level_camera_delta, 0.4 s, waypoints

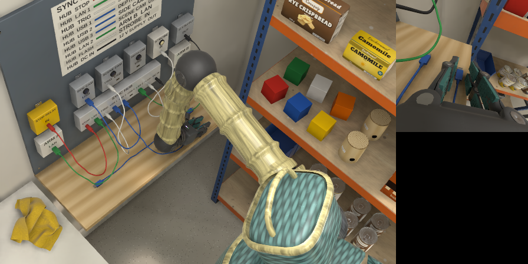R 189 1662 1169, 61 45 65, 73 0 -68, 26. Base. Camera 1696, 9 82 56, 99 -11 0

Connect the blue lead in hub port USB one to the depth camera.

R501505500500500500500 B500500500
